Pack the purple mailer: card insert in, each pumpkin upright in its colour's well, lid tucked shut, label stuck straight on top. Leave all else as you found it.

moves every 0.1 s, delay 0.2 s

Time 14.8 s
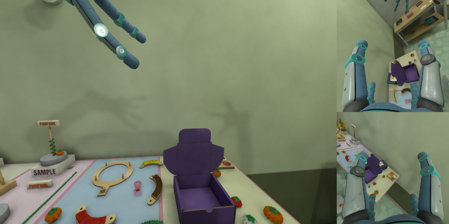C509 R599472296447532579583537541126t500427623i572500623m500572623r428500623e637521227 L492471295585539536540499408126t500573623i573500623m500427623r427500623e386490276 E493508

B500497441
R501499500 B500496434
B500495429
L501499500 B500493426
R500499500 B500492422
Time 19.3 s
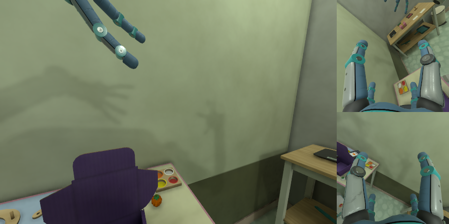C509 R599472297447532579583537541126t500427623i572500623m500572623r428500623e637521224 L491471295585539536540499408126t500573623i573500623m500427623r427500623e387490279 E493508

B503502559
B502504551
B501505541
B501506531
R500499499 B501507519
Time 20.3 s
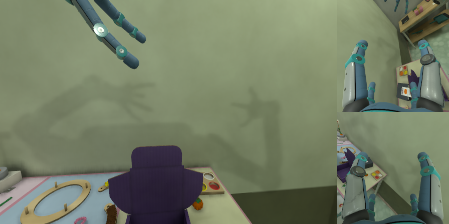C509 R599472296447532579583537541126t500427623i572500623m500572623r428500623e637521227 L492471295585539536540499408126t500573623i573500623m500427623r427500623e386490276 E493508

B500500500 E500502
E504519
E511548
E518580
E522600
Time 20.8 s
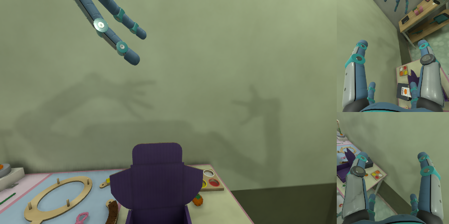C511 R599471295448532579584537541126t500427623i572500623m500572623r428500623e637520226 L492470295585539535539499408126t500573623i573500623m500427623r427500623e386489277 E493511

E522601
E518579
E511547
hold
hold
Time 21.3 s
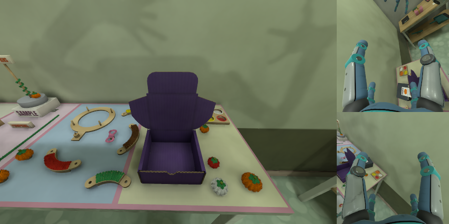C538 R606461287456532584587537532126t500427623i572500623m500572623r428500623e636511214 L499460297588539527529499404126t500573623i573500623m500427623r427500623e392479290 E499537

hold
hold
hold
hold
hold
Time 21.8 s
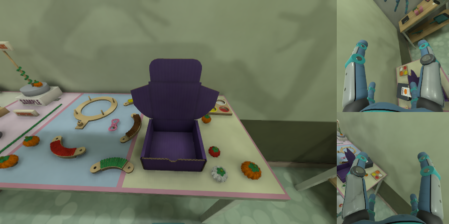C541 R606461286457532584588537531126t500427623i572500623m500572623r428500623e636510213 L500459298589539526528499404126t500573623i573500623m500427623r427500623e393478292 E500540

R498498500500499501500
R495498502500498502500
R491497504500496503500
R486496505499494504500
R482495506499492506500e503495506
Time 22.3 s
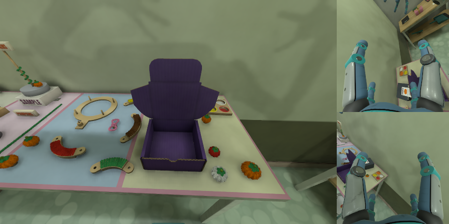C541 R605460287455531583586539533126t500427623i572500623m500572623r428500623e636510214 L500459298589539526528499404126t500573623i573500623m500427623r427500623e393478292 E500540

R479494508499491507500e503494507
R476493508498489509500e503494510
R472492509496488510500e504493513
R469493509495488512500e504492514
R468492508494487513500e504492514
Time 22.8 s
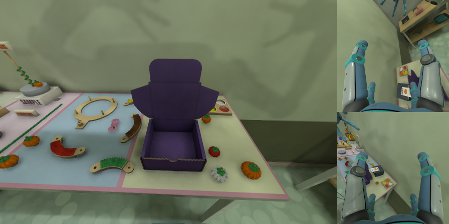C541 R591457291435526571572553546126t500427623i572500623m500572623r428500623e638506220 L500459298589539526528499404126t500573623i573500623m500427623r427500623e393478292 E500540

R467492508492486514500e504490516
R466491508490487515500e504489516
R466492509488487516500e504488516
R467492509486488517500e503487516
R469493510483489518500e503486516
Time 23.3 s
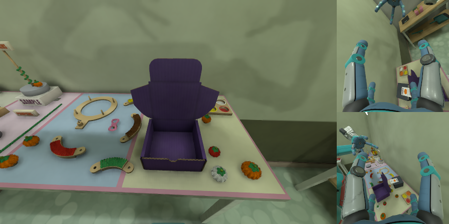C541 R575454296416517552546574550126t500427623i572500623m500572623r428500623e640501226 L500459298589539526528499404126t500573623i573500623m500427623r427500623e393478292 E500540

R471495513481491518500e503485515
R474497516479493517500e503484515
R477499519477496517500e502483514
R480503522474498517500e502481513
R484505525473501517500e502481511
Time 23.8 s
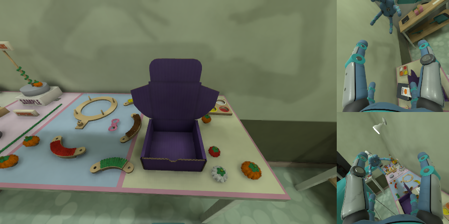C541 R559451303406501534510597524126t500427623i572500623m500572623r428500623e642493235 L500459298589539526528499404126t500573623i573500623m500427623r427500623e393478292 E500540

R488505528472504517500e502480510
R490502531471506519500e501478512
R495499534470510522500e501476510
R501500538469514522500e500475510
R507507539468517520500e501475507
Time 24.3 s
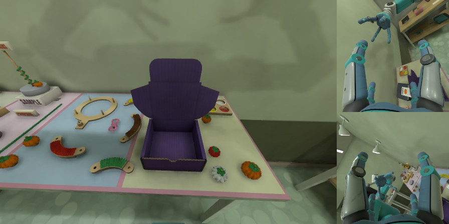C541 R552453321412486545470590469126t500427623i572500623m500572623r428500623e643480243 L500459298589539526528499404126t500573623i573500623m500427623r427500623e393478291 E500540

R513517539467520517500
R517525537465522516500
R517528531466523516500e498483510
R514529524467522514500e496486512 Le500499500
R510531516468520512500e494486514 Le498499500
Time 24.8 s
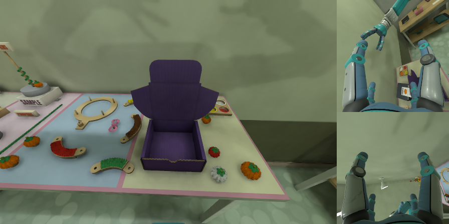C541 R558463341436496576432549445126t500427623i572500623m500572623r428500623e642470247 L500460298589539526528499404126t500573623i573500623m500427623r427500623e393479291 E500540

R508532508469519510500e493485514
R507534501471519507500e494486513
R509534495472518504500e495487511
R509532490474517502500e494487511
R510530486476516500500e493486510
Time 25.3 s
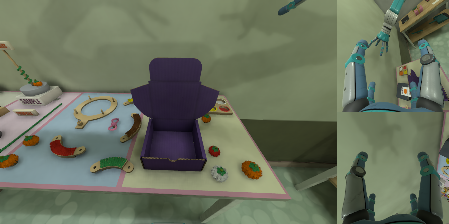C541 R564481347465534587408505461126t500427623i572500623m500572623r428500623e639462254 L500459298589539526528499404126t500573623i573500623m500427623r427500623e392478291 E500540

R511527483478515498500e494487508
R511522481480513497500e495491507
R510519480482512497500e496491506
R510515481485510497500e495491505
R509511483488508496500e496493504
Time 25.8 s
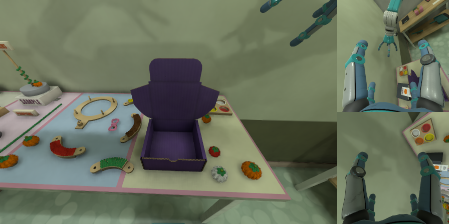C541 R571497338488568572401495489126t500427623i572500623m500572623r428500623e636455258 L500459298589539526528499404126t500573623i573500623m500427623r427500623e392478291 E500540

R507508486491507497500e497494503
R506506489493505497500e497495503
R504503492495503498500
R502500495497502499500
hold
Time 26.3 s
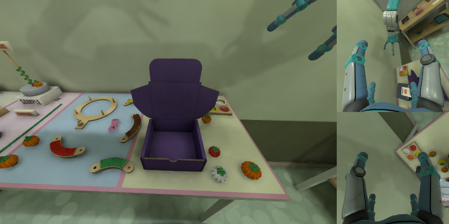C541 R575503330501581559400500502126t500427623i572500623m500572623r428500623e635451260 L500459298589539526528499404126t500573623i573500623m500427623r427500623e392478291 E500540

hold
hold
hold
hold
R500497499
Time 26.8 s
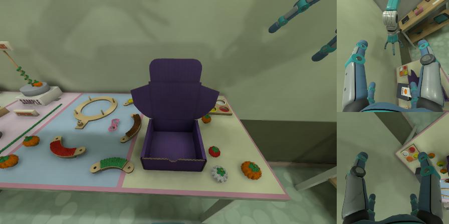C541 R575504329502582557400500504126t500427623i572500623m500572623r428500623e634451260 L500459298589539526528499404126t500573623i573500623m500427623r427500623e392478291 E500540

hold
hold
hold
R497504502498503501500t500507500i494500500m500494500r506500500
R493511506496506502500t500512500i488500500m500488500r512500500
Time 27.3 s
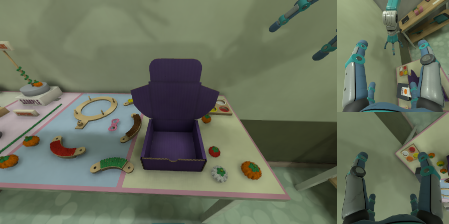C541 R575503329502582557400500504126t500427623i572500623m500572623r428500623e634451260 L500459298589539526528499404126t500573623i573500623m500427623r427500623e392478291 E500540

R488518511493510503500t500511500i489500500m500489500r511500500
R485523514491513504500t500509499i490500499m500490499r510500499
R483525515490514505500t500506500i490500500m500490500r510500500
R483525515490514505500t500505500i489500500m500489500r511500500
R484524515490514505500t500505500i488500500m500488500r512500500
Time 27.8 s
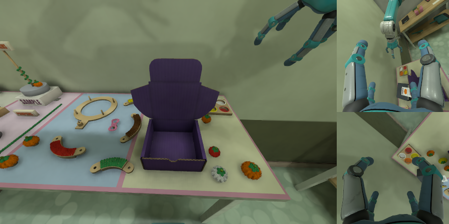C541 R570513334506588546402496520104t500441623i558500623m500558623r442500623e629455270 L500459298589539526528499404126t500573623i573500623m500427623r427500623e392478291 E500540

R484525515490514505500t500506500i489500500m500489500r511500500
R484525515490514504500t500507500i490500500m500490500r510500500
R483525515490514504500t500508500i495500500m500495500r505500500e474514521
R484524515491513505500t500509500i496500500m500496500r504500500
R484524516491513505500t500509500
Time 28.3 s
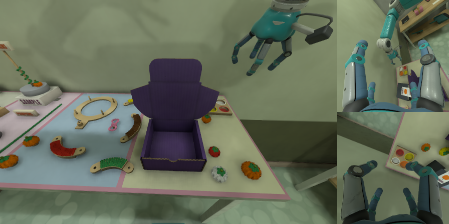C541 R561527343508596526412494547079t500450623i543500623m500543623r457500623e615465285 L500459298589539526528499404126t500573623i573500623m500427623r427500623e392478291 E500540

R484524516491514505500t500505500i487500498m500487498r513500498
R484526515491514505500i499500500m500499500r501500500
R485530515491513504500t500501500
R486534513492512504500
R491532508495508503500
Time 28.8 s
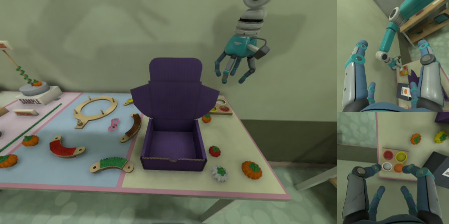C541 R551544352502600505429498570065t500459623i537500623m500537623r463500623e596476295 L500459298589539526528499404126t500573623i573500623m500427623r427500623e392477291 E500540

R497525504
R500514500500501500500
hold
hold
R500498500
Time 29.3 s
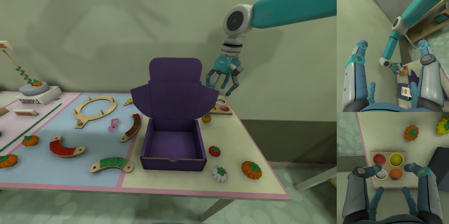C541 R549555354500600500434500575066t500460623i540500623m500540623r460500623e589484296 L500459298589539526528499404126t500573623i573500623m500427623r427500623e392477291 E500540

hold
hold
R502505500
R505512500
R508521501
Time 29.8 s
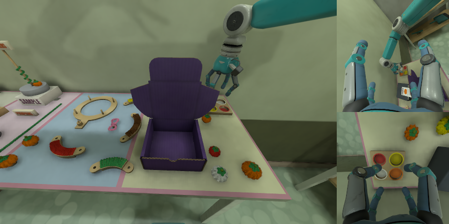C541 R549555354500600500434500575066t500460623i540500623m500540623r460500623e589484296 L500459298589539526528499404126t500573623i573500623m500427623r427500623e392477291 E500540

R509526502
R507526501
R505523500e491511498
R503518500e491508499
R500515500
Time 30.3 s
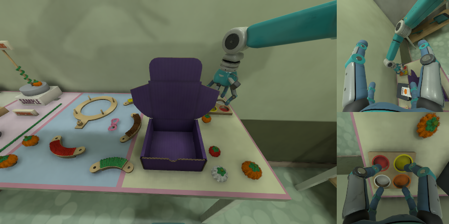C541 R553570355500600500434500575066t500460623i540500623m500540623r460500623e585492295 L500459298589539526528499404126t500573623i573500623m500427623r427500623e392478291 E500540

R500510499
R500504499
hold
hold
R500499499500501500500
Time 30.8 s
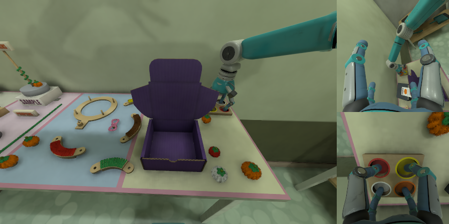C541 R553575355500600500434500575066t500460623i540500623m500540623r460500623e583494295 L500459298589539526528499404126t500573623i573500623m500427623r427500623e392478291 E500540

hold
hold
R500498500t500504500i496500500m500496500r504500500
Rt500512500i488500500m500488500r512500500
Rt500512500i488500500m500488500r512500500
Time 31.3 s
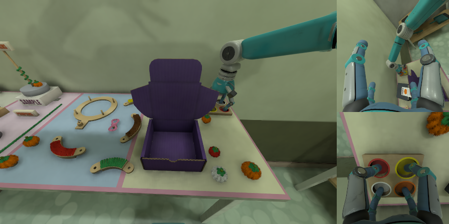C541 R553575355500600500435500576066t500460623i540500623m500540623r460500623e583494295 L500459298589539526528499404126t500573623i573500623m500427623r427500623e392478291 E500540

R500498499t500513500i487500500m500487500r513500500
Rt500513500i487500500m500487500r513500500
R500498499t500513500i487500500m500487500r513500500
Rt500503499i495500499m500495499r505500499
Rt500505497i491500496m500492496r509500496
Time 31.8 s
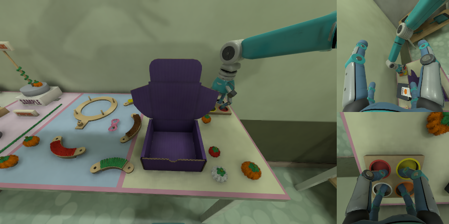C541 R553575355500600500435500576030t500479624i523500624m500522624r477500624e583494295 L500459298589539526528499404126t500573623i573500623m500427623r427500623e392478291 E500540

Rt500509495i487500493m500487493r514500493
Rt500510495i486500493r514500493
hold
hold
Rt500509496
